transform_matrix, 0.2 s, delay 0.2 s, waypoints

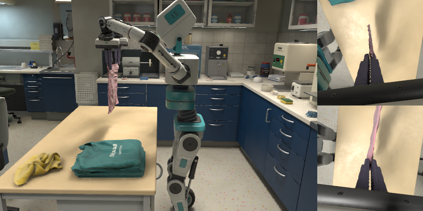R 472 -25 1252, 0 24 -97, 100 1 0, 6. L 470 224 1251, 1 -21 -98, 100 0 0, 3. Base. Camera 121 1750 1442, 4 -96 -26, -100 -4 2
right matrix: -0.011 1.000 -0.002 0.472 0.971 0.011 0.240 -0.025 0.240 0.001 -0.971 1.252; gripper: 0.006
left matrix: -0.003 1.000 0.006 0.470 0.977 0.004 -0.212 0.224 -0.212 0.005 -0.977 1.251; gripper: 0.003
base: 0.000 0.000 0.000

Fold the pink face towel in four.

right matrix: -0.003 1.000 0.003 0.471 0.970 0.002 0.242 -0.026 0.241 0.004 -0.970 1.252; gripper: 0.007
left matrix: -0.005 1.000 0.004 0.470 0.977 0.006 -0.214 0.223 -0.214 0.002 -0.977 1.251; gripper: 0.000
base: 0.018 0.001 0.090
